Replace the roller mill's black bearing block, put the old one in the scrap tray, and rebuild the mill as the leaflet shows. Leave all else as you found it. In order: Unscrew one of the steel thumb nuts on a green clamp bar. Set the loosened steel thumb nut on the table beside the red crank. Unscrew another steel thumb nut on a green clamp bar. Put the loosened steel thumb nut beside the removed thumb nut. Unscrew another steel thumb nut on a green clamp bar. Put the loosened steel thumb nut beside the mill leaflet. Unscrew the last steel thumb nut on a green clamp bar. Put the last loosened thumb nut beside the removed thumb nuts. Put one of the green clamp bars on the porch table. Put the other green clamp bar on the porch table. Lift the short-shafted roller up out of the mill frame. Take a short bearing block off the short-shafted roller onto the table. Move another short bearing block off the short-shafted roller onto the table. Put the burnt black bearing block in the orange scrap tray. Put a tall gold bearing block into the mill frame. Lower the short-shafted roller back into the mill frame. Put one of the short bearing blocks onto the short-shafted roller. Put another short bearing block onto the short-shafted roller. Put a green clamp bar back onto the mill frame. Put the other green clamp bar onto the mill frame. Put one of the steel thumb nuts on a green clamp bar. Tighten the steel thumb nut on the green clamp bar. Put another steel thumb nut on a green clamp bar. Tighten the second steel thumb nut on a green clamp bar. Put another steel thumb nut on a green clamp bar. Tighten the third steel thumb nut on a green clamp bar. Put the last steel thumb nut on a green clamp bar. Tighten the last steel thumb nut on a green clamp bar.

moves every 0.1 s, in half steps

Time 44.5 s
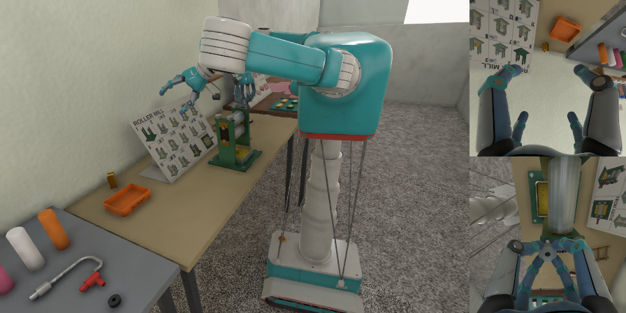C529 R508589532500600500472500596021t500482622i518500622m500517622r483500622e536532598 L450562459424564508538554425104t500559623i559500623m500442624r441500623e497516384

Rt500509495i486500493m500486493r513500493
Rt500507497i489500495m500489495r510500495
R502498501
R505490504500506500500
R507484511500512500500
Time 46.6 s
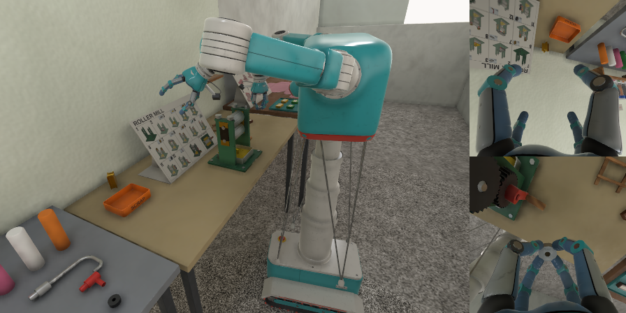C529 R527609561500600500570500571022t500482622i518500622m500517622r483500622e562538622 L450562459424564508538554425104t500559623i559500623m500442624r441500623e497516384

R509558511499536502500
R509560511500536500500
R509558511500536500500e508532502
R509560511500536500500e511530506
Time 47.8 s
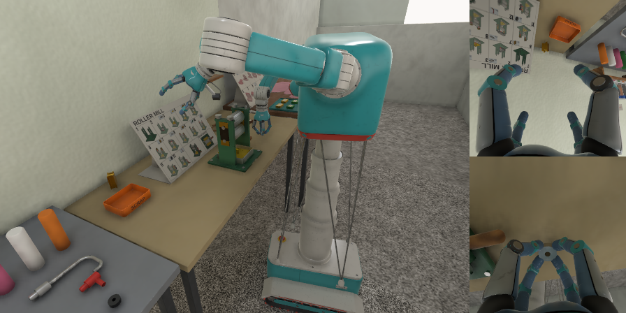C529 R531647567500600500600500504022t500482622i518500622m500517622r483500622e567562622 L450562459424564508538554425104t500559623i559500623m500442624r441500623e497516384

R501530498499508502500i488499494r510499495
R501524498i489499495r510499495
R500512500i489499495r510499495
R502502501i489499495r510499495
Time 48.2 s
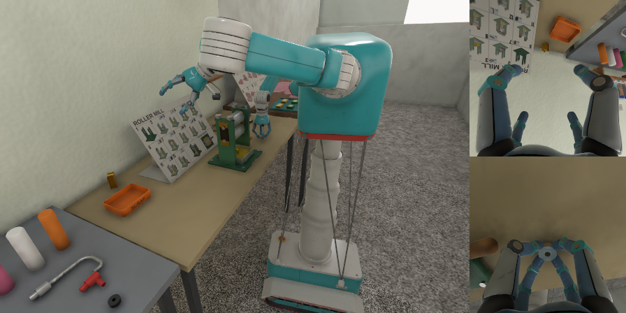C529 R531652567500600500600500502022t500482622i518500622m500517622r483500622e568566621 L450562459424564508538554425104t500559623i559500623m500442624r441500623e497516384

Ri489499495r510499495
Ri489498495r510498495
R501498498i489498495r510498495
R501502498i489498495r510498495
R500506500i489498495r510498496
R500506500i489498495r510498496
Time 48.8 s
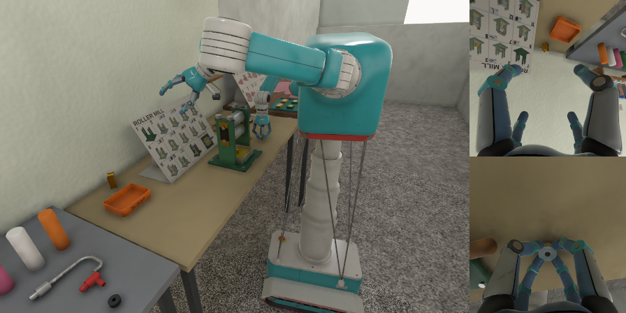C529 R531652567500600500600500502022t500482622i518500622m500517622r483500622e568566620 L450562459424564508538554425104t500559623i559500623m500442624r441500623e497516384

R500506500i489498495r510498496
R502506501i489498495r511498495
R502506501t500508496i489498495r511498495
R503506499i489498495r511498495
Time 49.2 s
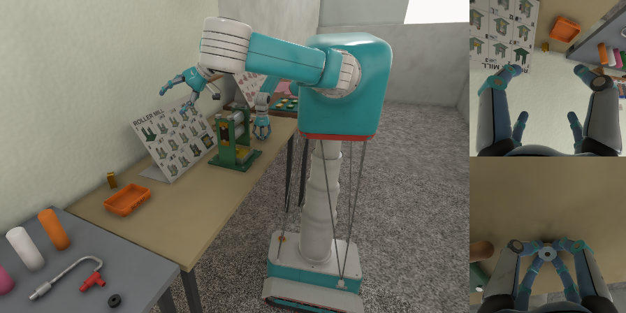C529 R531654567500600500600500502022t500482622i518500622m500517622r483500622e568567620 L450562459424564508538554425104t500559623i559500623m500442624r441500623e497516384

R502498501i489498495r510498495
Rt500509496i486498494m500487494r512498495
R500498500i486498494r512498495
Ri487498494r512498495
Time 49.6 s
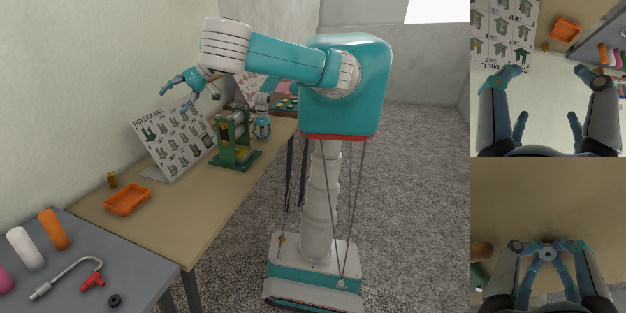C529 R531654568500600500600500502022t500482622i518500622m500517622r483500622e568567620 L450562459424564508538554425104t500559623i559500623m500442624r441500623e497516384

Ri487498494r512498494
Ri487498494r512498494
Ri487498494m500488494r512498494
Rt500504499i494499498m500494498r506499498
Rt500499500i500500501m500500501r499500500
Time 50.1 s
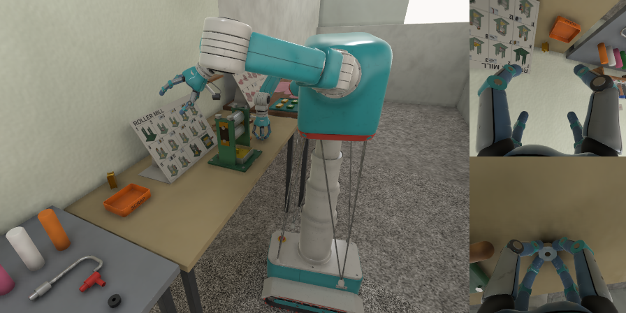C529 R531654568500600500600500502022t500482622i519500622m500517622r483500622e568567620 L450562459424564508538554425104t500559623i559500623m500442624r441500623e497516384

Rt500498500i501500500m500502500r498500500
Rt500497500i502500500m500503500r497500500
R503500499t500497500i504500499m500504499r497500500
Rt500495500i506500500m500506500r494500500
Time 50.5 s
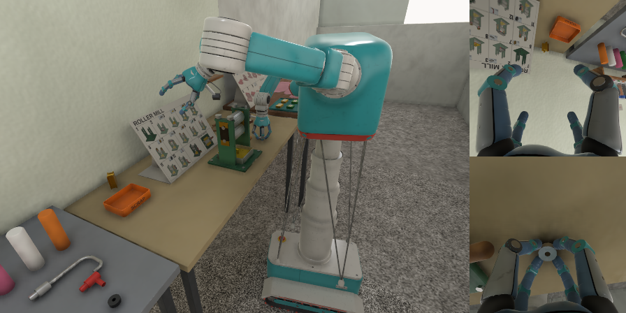C529 R531654567500600500600500502029t500478623i521500622m500520623r480500622e568567620 L450562459424564508538554425104t500559623i559500623m500442624r441500623e497516384

Rm500506500r494500500
hold
Rr497500501
Rt500499501
hold
Rt500499500
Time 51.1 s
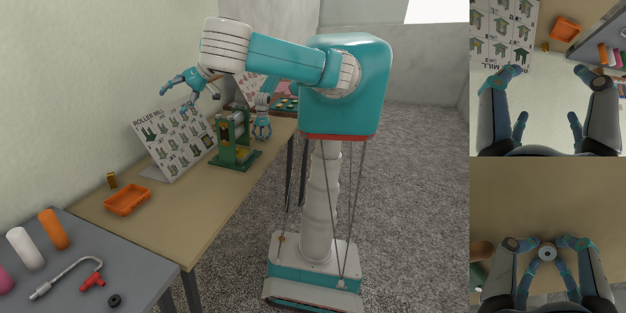C529 R531654567500600500600500502040t500473623i526500623m500527623r473500623e568567620 L450562459424564508538554425104t500559623i559500623m500442624r441500623e497516384

Rm500501501
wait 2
R500488500
R502470501
R502452501500510500500
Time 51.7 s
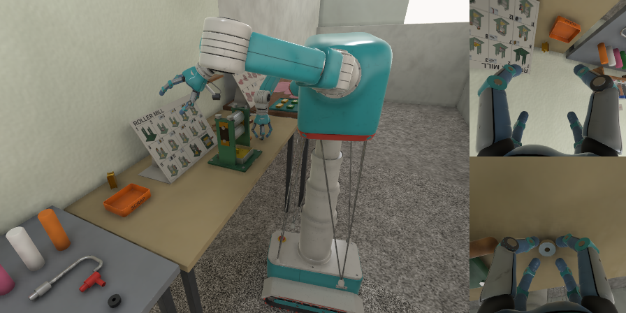C529 R531651568500600500600500502041t500473623i526500623m500527624r473500623e568566621 L450562459424564508538554425104t500559623i559500623m500442624r441500623e497516384

R501440498500522500500i501500501r499500500
R499432497500532500500
R497428495500536500500i501500500
R494430494500536500500
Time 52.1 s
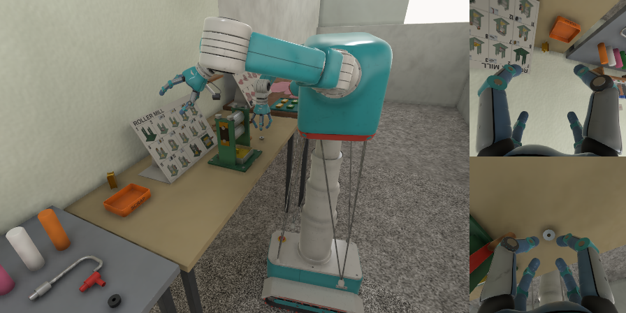C529 R530635567499600500598501478041t500473623i527500623m500527624r472500623e569560623 L450562459424564508538554425104t500559623i559500623m500442624r441500623e497516384

R492434491501536498500
R490434491501536498500e487466502
R490434491500536500500
R489434490500536500500
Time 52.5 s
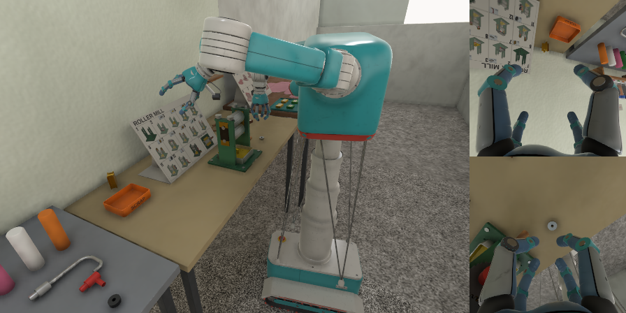C529 R528621565500600500588500452041t500473623i527500623m500527624r472500623e567553623 L450562459424564508538554425104t500559623i559500623m500442624r441500623e497516384

R489432488500536500500
R487432487500536500500
R487432487500536500500
R487434487500536500500
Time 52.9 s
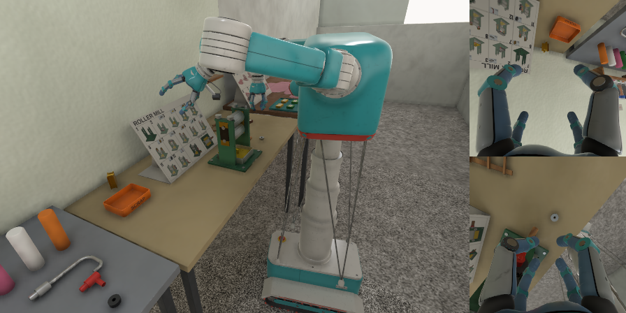C529 R524607562500600500572501430041t500473623i527500623m500527624r472500623e563547622 L450562459424564508538554425104t500559623i559500623m500442624r441500623e497516384

R485436487500536500500
R482440484500536500500
R479446481498536499500
R474454477498536499500
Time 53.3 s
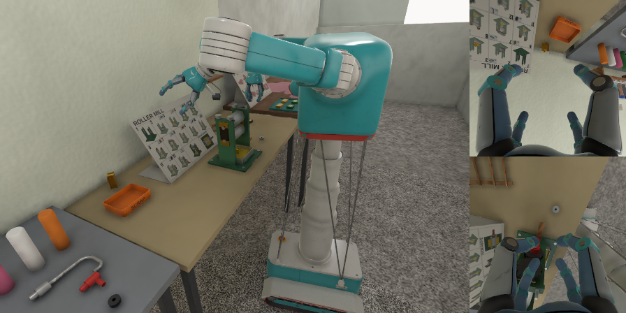C529 R520595558500600500550500414041t500473623i527500623m500527624r472500623e559542620 L450562459424564508538554425104t500559623i559500623m500442624r441500623e497516384

R471460474500536500500
R466468470500536500500
R460472466500536500500e456482467
R457480463500536500500
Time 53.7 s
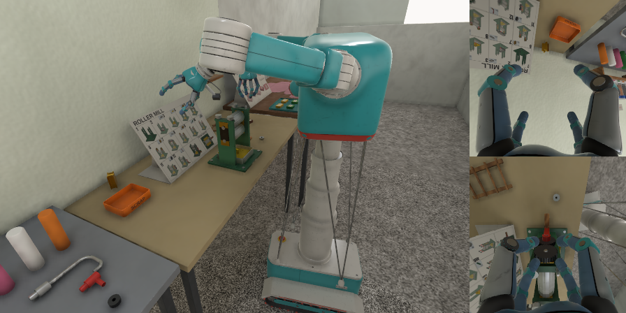C529 R511588552500600500525500403041t500473623i527500623m500527624r472500623e550539614 L450562459424564508538554425104t500559623i559500623m500442624r441500623e497516384

R454486460500536500500
R451490457500536500500
R449492456499534502500
R456496461499532502500
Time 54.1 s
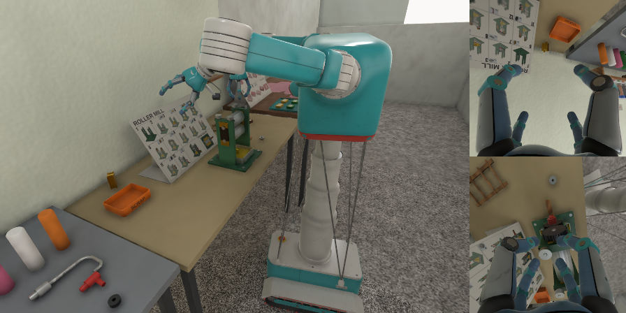C529 R500587543500600500499500400041t500473623i527500623m500527624r472500623e540538604 L450562459424564508538554425104t500559623i559500623m500442624r441500623e497516384

R466500470499528502500
R477508480500520500500
R487516487
R494516492
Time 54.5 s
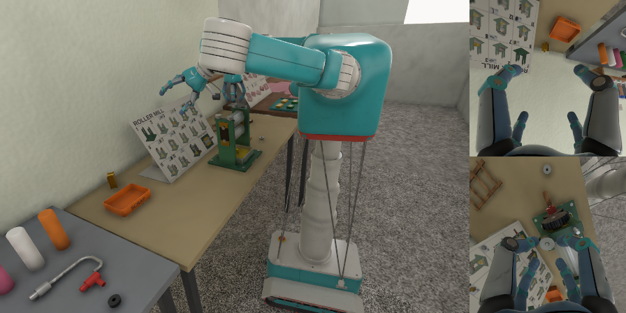C529 R496589539501600500487500401041t500473623i527500623m500527624r472500623e535539599 L450562459424564508538554425104t500559623i559500623m500442624r441500623e497516384

hold
R502500501499500502500
R502498501
hold
hold
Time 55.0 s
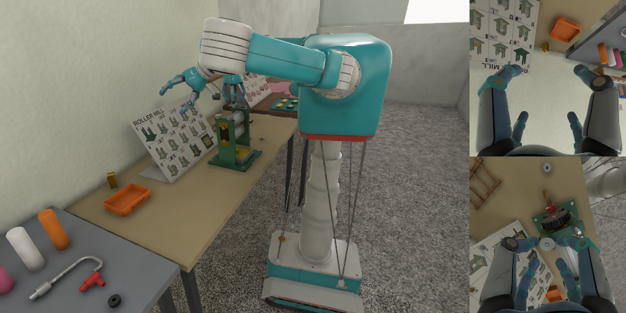C529 R495590539500600500487500401041t500473623i527500623m500527624r472500623e535539598 L450562459424564508538554425104t500559623i559500623m500442624r441500623e497516384

R502510501i499500500m500498499r502500499
R501522503t500504499i494500499m500492498r508500498
R503528503t500502500i498500500m500498500r502500500
R501524503t500505499i494500498m500493498r507500498
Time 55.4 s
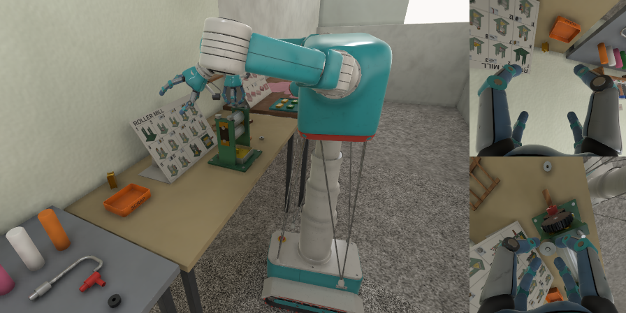C529 R495594540500600500487500401034t500475622i524500623m500523622r477500622e536542599 L450562459424564508538554425104t500559623i559500623m500442624r441500623e497516384

R502514501t500499501i501500501m500502501r498500501
hold
hold
Rt500504500i497500500m500496500r503500500
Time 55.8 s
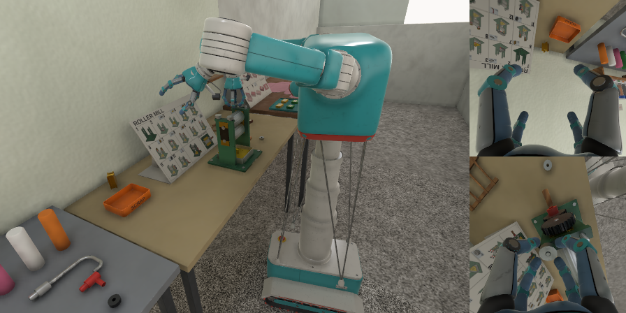C529 R495596540500600500487500401036t500475623i525500623m500524623r476500623e536543599 L450562459424564508538554425104t500559623i559500623m500442624r441500623e497516384

Rt500505500i495500500r505500500
Rt500506500i495500500m500495500r505500500
Rt500505500i495500500m500495500r505500500
Rt500503499i496500499m500496499r504500499
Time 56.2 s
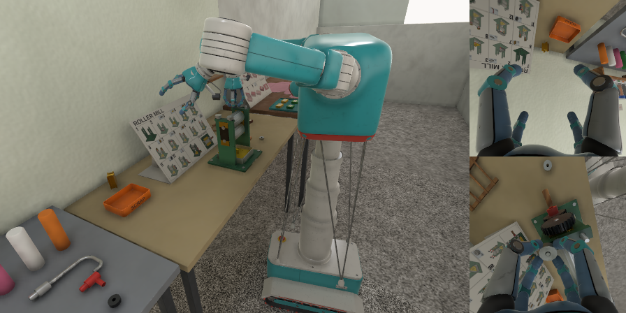C529 R495596540500600500487500401025t500481623i520500623m500519623r480500623e536543599 L450562459424564508538554425104t500559623i559500623m500442624r441500623e497516384

Rt500507497i490500496m500490496r510500496
Rt500510495i485500493m500486493r513500493
Ri486500493r512500494
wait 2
R502496501500456500500
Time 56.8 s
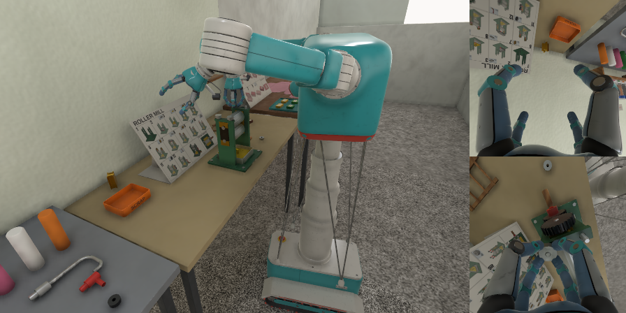C529 R495596540500600500487500401021t500483623i518500623m500517623r483500622e536543599 L450562459424564508538554425104t500559623i559500623m500442624r441500623e497516384

R502496501500410500500
R502496501502394501500
R502496501502392501500
R500498500502392501500i486500493m500486493
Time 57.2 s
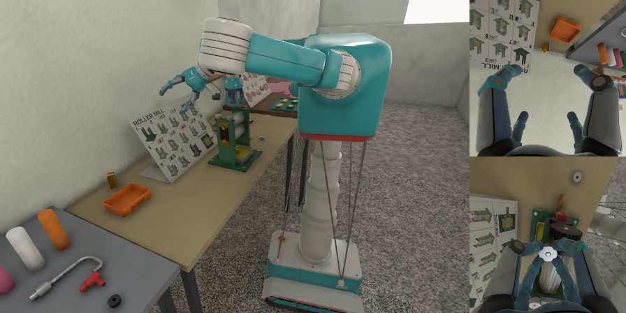C529 R496596540500600500547500412021t500483623i518500623m500517623r483500622e536543599 L450562459424564508538554425104t500559623i559500623m500442624r441500623e497516384

R500498500502390501500t500510495i484500492m500485492r514500493
R502496501502392501500t500509495i486500493m500486493r512500494
R500496500501392498500t500510495i484500492m500485492r513500493
R500496500501390498500t500511494i483500491m500483491r515500492
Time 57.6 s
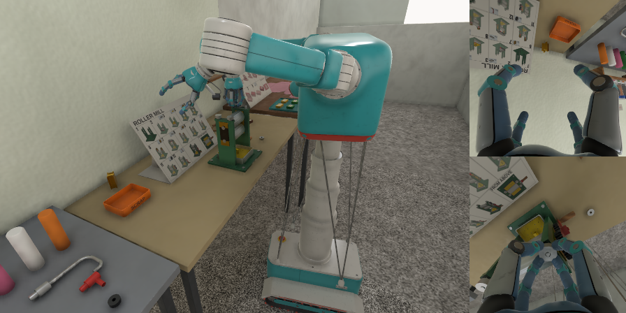C529 R496596540501600500598499482021t500483622i518500623m500517622r483500622e536542599 L450562459424564508538554425104t500559623i559500623m500442624r441500623e497516384

R500496500502392501500t500512494i482500490m500482490r516500491
R500496500501392503500r516500492
R500496500500392500500
R500496500500392500500
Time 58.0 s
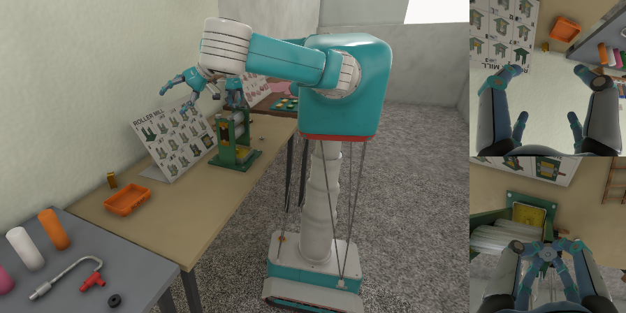C529 R496596540500600500586500550020t500483622i518500622m500517622r484500622e536542599 L450562459424564508538554425104t500559623i559500623m500442624r441500623e497516384

R500496500500392500500
R500496500502392501500
R500496500502390501500
R500496500500390500500
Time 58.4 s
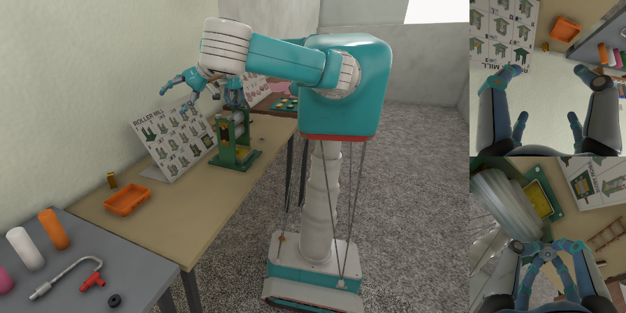C529 R496596540500600500524499597020t500483622i517500622m500517622r483500622e536542599 L450562459424564508538554425104t500559623i559500623m500442624r441500623e497516384

R500496500500392500500
R498496499500392500500
R498496499502392501500
R501496498502392501500
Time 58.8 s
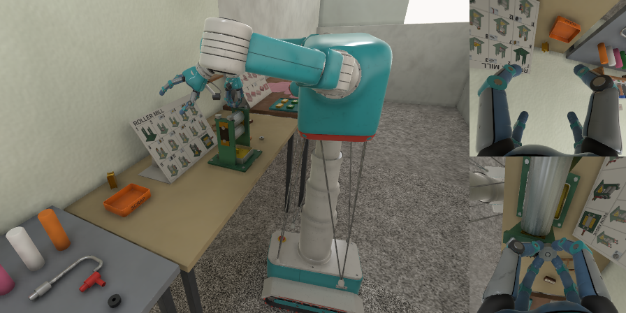C529 R496596540500600500438500579020t500483622i517500622m500517622r483500622e536542599 L450562459424564508538554425104t500559623i559500623m500442624r441500623e497516384

R501496498500392500500
R501496498500392500500
R501496498500392500500
R501496498502392501500
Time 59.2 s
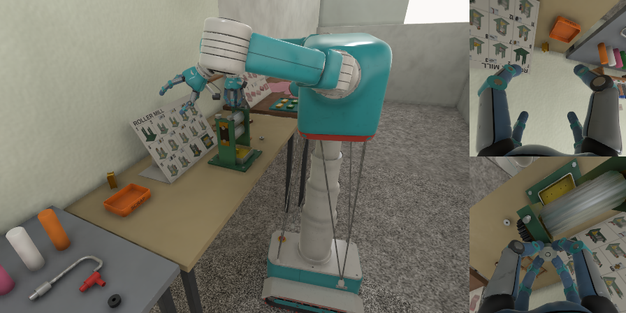C529 R496596540500600500401500510020t500483622i517500622m500517622r483500622e536541599 L450562459424564508538554425104t500559623i559500623m500442624r441500623e497516384

R501496498502392501500
R501496498500390500500
R501496498500398500500t500509495i486500493m500486493r512500494e499492497
R501496498500434500500t500503499i495500498m500495498r504500498
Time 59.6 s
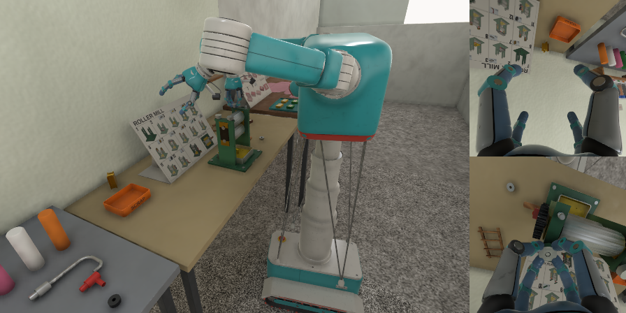C529 R495596540500600500422500437021t500483622i518500622m500517622r483500622e536541599 L450562459424564508538554425104t500559623i559500623m500442624r441500623e497516384

Rt500499500i501500500m500501500r499500500
Rt500498500i502500500m500502500r498500500
R503498499500508500500t500497500i503500500m500503500r497500500
R502498501500546500500t500497500i504500500m500504500r496500500
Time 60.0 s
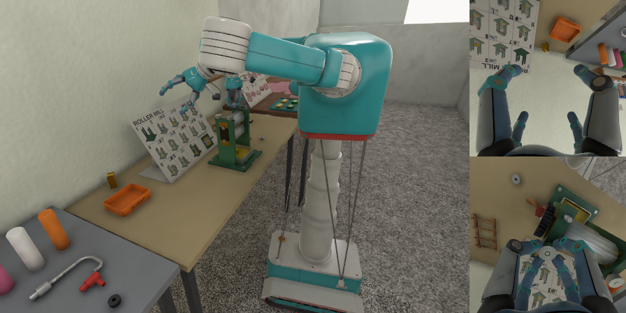C529 R495596540500600500428500431026t500480623i520500623m500519622r481500622e536540599 L450562459424564508538554425104t500559623i559500623m500442624r441500623e497516384

R502498501500586500500t500494500i506500500m500507500r494500500
R502500501500606500500r494500500
R503500499500610500500
R503498499499610502500m500503501r497500501
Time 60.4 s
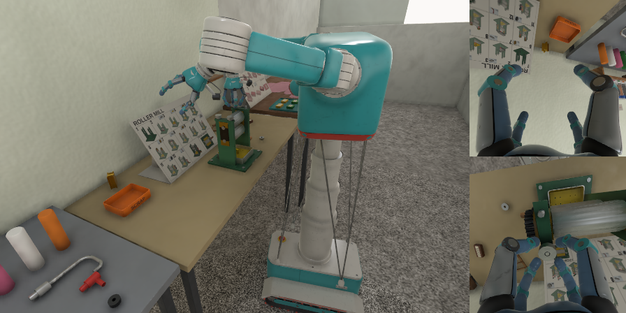C529 R495596540500600500400500495037t500474623i525500623m500525622r475500622e536541599 L450562459424564508538554425104t500559623i559500623m500442624r441500623e497516384

R502498501499608502500i501500500
R502498501497610501500
R502498501498610499500
R503500499498608499500
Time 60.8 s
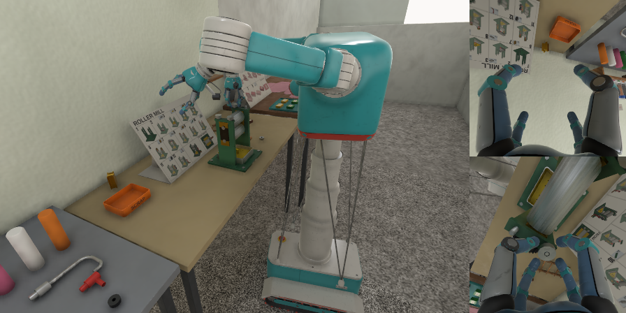C529 R495595540500600500427500568039t500474623i526500623m500527623r473500623e536541599 L450562459424564508538554425104t500559623i559500623m500442624r441500623e497516384

R503500499499610502500
R503498499499610502500
R503498499498608499500
R502498501498610499500
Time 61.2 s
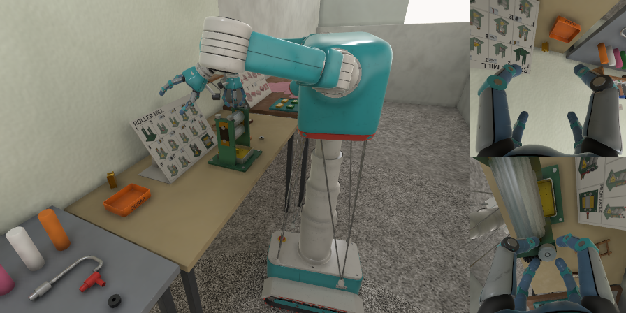C529 R496596540500600500500500600039t500474623i526500623m500527623r473500623e536542599 L450562459424564508538554425104t500559623i559500623m500442624r441500623e497516384

R502498501499608502500e501494503
R502498501499608502500
R503498499500610500500
R501498498500610500500
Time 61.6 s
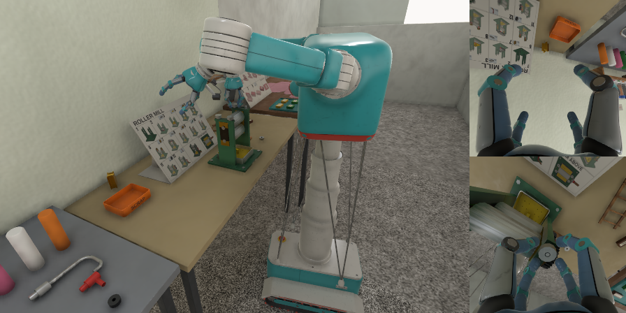C529 R496596540500600500572500569039t500474623i526500623m500527623r473500623e536541599 L450562459424564508538554425104t500559623i559500623m500442624r441500623e497516384

R501498498499610502500
R502498501497608501500
R502498501498608499500
R502498501500610500500
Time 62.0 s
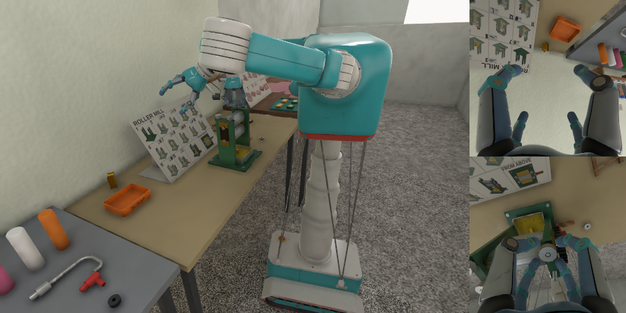C529 R495596540500600500600500506039t500474623i526500623m500527623r473500623e536542599 L450562459424564508538554425104t500559623i559500623m500442624r441500623e497516384

R503498499500610500500
R503498499499608502500
R503498499499608502500
R503498499498610499500
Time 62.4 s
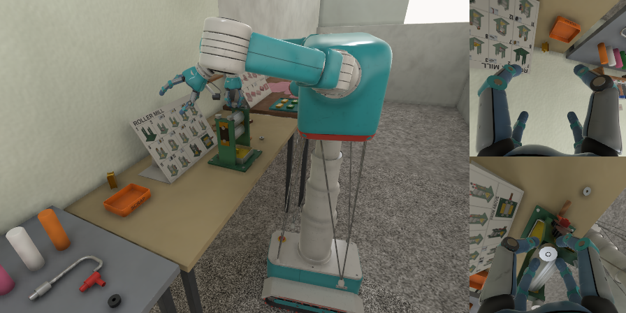C529 R495596540500600500566500425039t500474623i526500623m500527623r473500623e536542599 L450562459424564508538554425104t500559623i559500623m500442624r441500623e497516384

R503498499498610499500t500503500i497500500m500497500r504500500
R500500500500608500500t500503499i496500499m500494498r506500498
R500498500500602500500t500502500i498500500m500496500r503500500
R502498501499566502500t500504500i496500500m500495500r505500500
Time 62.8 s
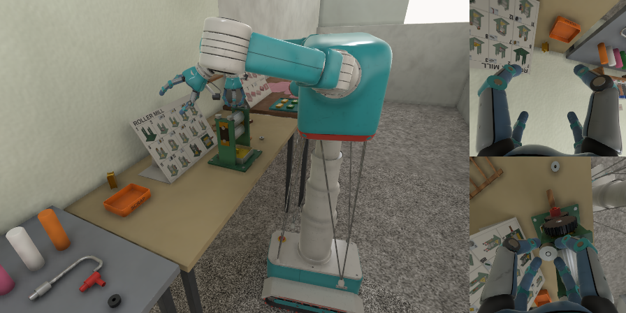C529 R495596540500600500493500400033t500476622i524500622m500523622r477500622e536543599 L450562459424564508538554425104t500559623i559500623m500442624r441500623e497516384

R503498499499528502500t500503501i497500501r503500501
Rt500504500i496500500m500495500r504500500
Rt500504500i496500500m500496500r504500500
Rt500502499i497500499m500497499r503500499
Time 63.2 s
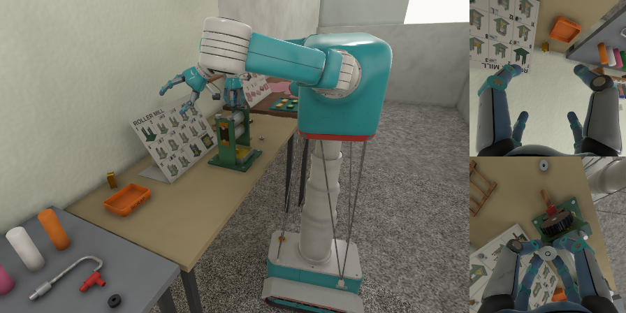C529 R495596540500600500480500402025t500481623i520500623m500519623r482500623e536543599 L450562459424564508538554425104t500559623i559500623m500442624r441500623e497516384

R502498501t500506497i491500496m500491496r509500496
R502498501500492500500t500510495i485500492m500485492r515500492
R502498501500454500500t500511495i484500492m500484492r515500492
R502498501501414498500t500508497i488500495m500488494r511500495
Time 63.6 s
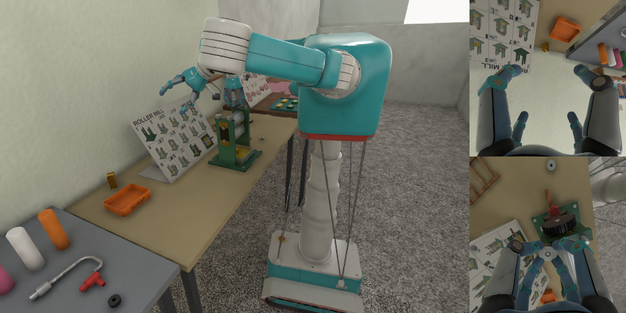C529 R495596540500600500503500400021t500482622i518500622m500517622r484500622e536543599 L450562459424564508538554425104t500559623i559500623m500442624r441500623e497516384

R502496501503396499500t500507497
R502496501502392501500
R502496501500390500500t500508496i487500494m500487493r512500494
R502498501500388500500t500507497i488500495m500488495r511500495
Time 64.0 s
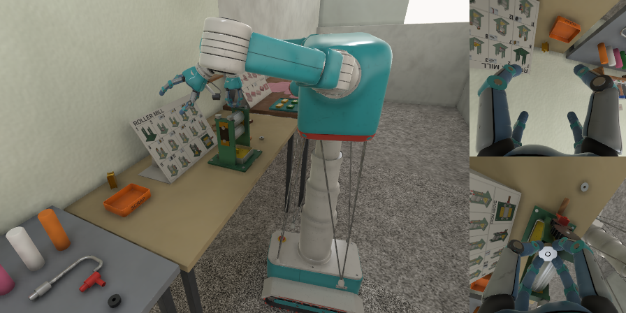C529 R496596540501600500575499433021t500482622i518500622m500517622r483500622e536543599 L450562459424564508538554425104t500559623i559500623m500442624r441500623e497516384

R500498500502390501500t500508496i486500494m500486493r513500494
R500496500502392501500t500510495i485500492m500484492r515500492
R500496500502390501500t500511494i483500491m500482490r517500491
R499498502500390500500
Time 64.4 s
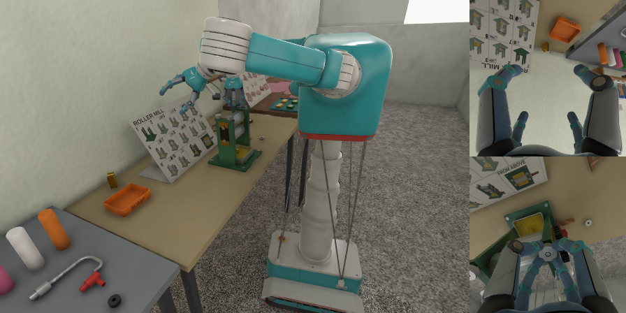C529 R496596540500600500600500508021t500483622i518500622m500517622r483500622e536542599 L450562459424564508538554425104t500559623i559500623m500442624r441500623e497516384

R500496500500390500500
R500496500500390500500
R500496500502390501500
R500496500502390501500
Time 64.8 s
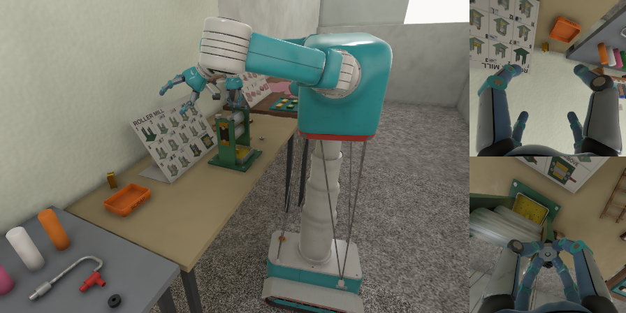C529 R496596540500600500563499578021t500483622i518500622m500517622r483500622e536542599 L450562459424564508538554425104t500559623i559500623m500442624r441500623e497516384

R498496499500388500500
R498496499500390500500
R498496499500390500500
R498496499500390500500
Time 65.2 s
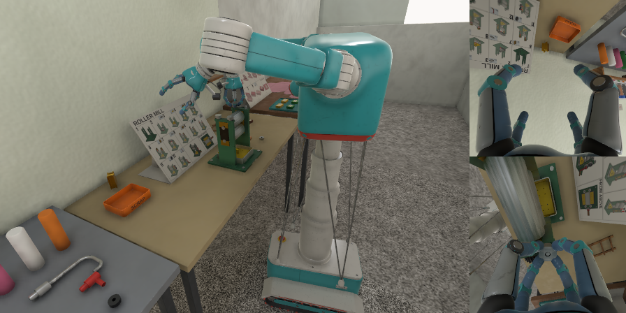C529 R496596540501600500496500600021t500483622i518500622m500517622r483500622e536542599 L450562459424564508538554425104t500559623i559500623m500442624r441500623e497516384

R499496497500392500500
R501496498500390500500
R501496498500390500500
R501496498500390500500
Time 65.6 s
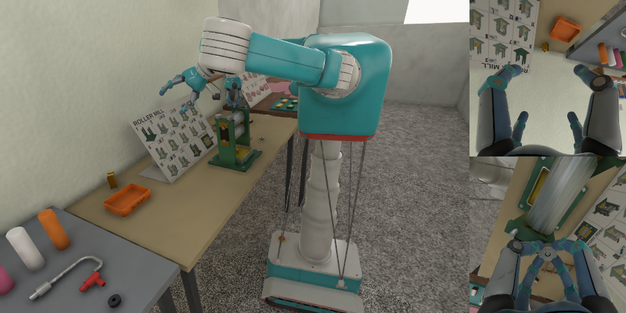C529 R496596540501600500419501558021t500482622i518500622m500517622r483500622e536541599 L450562459424564508538554425104t500559623i559500623m500442624r441500623e497516384

R501496498499390502500t500509496i485500493m500485493r515500493e500490500
R501496498502390501500t500508497i487500494m500487494r513500494
R501496498502388501500i488500494m500488494r512500494
R501498498500390500500t500507497i489500495r511500495
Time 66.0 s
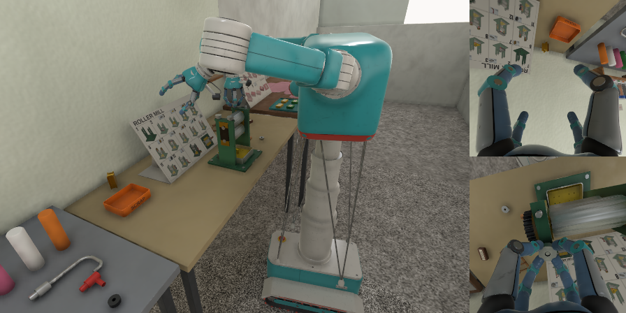C529 R495595540500600500402500481021t500482622i518500622m500517622r483500622e536540599 L450562459424564508538554425104t500559623i559500623m500442624r441500623e497516384

R503498499500392500500t500508496i488500494r512500494
R503498499502396501500t500507497i490500496m500490496r510500496
R503498499502434501500t500502499i496500499m500496499r503500499
R503498499500474500500t500499500i501500500m500501500r499500500
